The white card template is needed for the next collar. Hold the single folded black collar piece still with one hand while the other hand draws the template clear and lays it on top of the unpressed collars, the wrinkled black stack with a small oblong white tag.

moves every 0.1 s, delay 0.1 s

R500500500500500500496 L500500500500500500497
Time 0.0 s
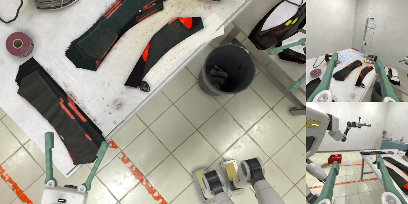C585 R604716294415507448448480583124e728701277 L456670245516507598599503483124e458723126

R499502502500501499500 L502503502499500499500
R496504505501503498486 L504508506499500497487
R492509511501506496500 L507517514497500493500
R487513517501509493484 L511526521495500488487
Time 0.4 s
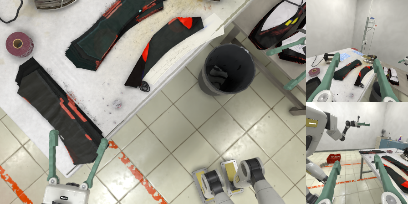C585 R603717295413509451450480584110e728701277 L457673246517508598599500483111e459724126

R484517522502512490500 L515533527494500485500
R482519525502514489482 L517538530493500484485
R481520526502515489500 L518539530493499483500
R481520526501515489483 L518540530492499483485
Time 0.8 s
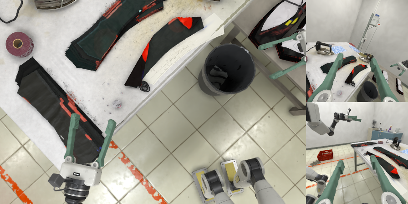C585 R596725305408522467463485592085e726701278 L463687258519513597596477484089e459726129

R482520526500515489500 L519540530491499483500
R482520526500516488484 L519539530491499484485e498505517
R482520526500516488500 L520539530490499484500e498506520
R482519526499515489484 L520539529490499484486
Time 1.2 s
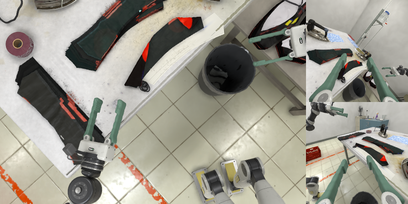C585 R588733316408538487482489598061e722702280 L472704271522520595587452490067e459728134

R482520525498515489500 L520539529489498484500
R483520525498516489483 L521539529489498485487
R483519525498516489500 L521538528488497485500
R484519525497515489483 L522538526488497486488e504511534
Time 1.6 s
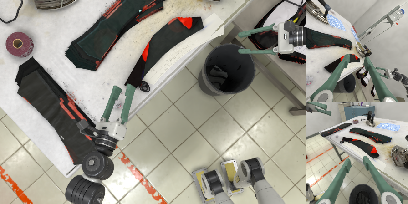C585 R580742327415552505502494600037e713701284 L481721284526530592574433501046e458731145

R483519525497515490500 L522537526487497487500e506512536
R483519525497516490483 L523537526487497487488e508511538
R483519524496516490500 L524536525486497487500e509508539
R482519524495515490489 L525536524485497488488e510507540
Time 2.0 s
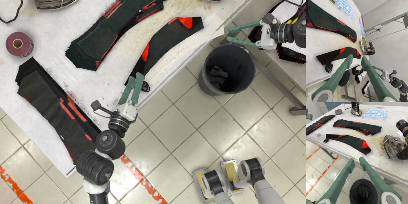C585 R573750337426564520524497597013e700701289 L490737295529541586559421518027e461735159

R478521526495515491500 L525535523485496489500e511506541
R474523527496514492495 L525536523485495490490e514506541
R470523526497511493500 L525536523484495491500e516505542
R467521524498507495500 L525536524484495491490
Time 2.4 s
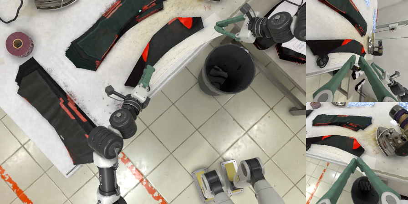C585 R563759349439574529543500590000e680699293 L501752305532554578543419539008e466739176

R465519521499504498500 L524536522485494492500
R466517519 L522535520487494493500
R472513515 L515530513491496496500
R480508511 L506522506
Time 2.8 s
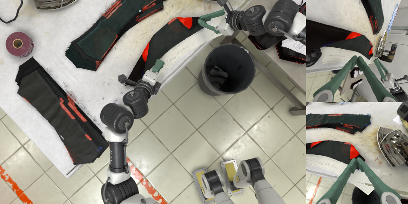C585 R549767357443577530547501588000e655697291 L511767314534566568531425558000e474740192

R489504506 L501512501499499500500
L500505499
hold
L500500500
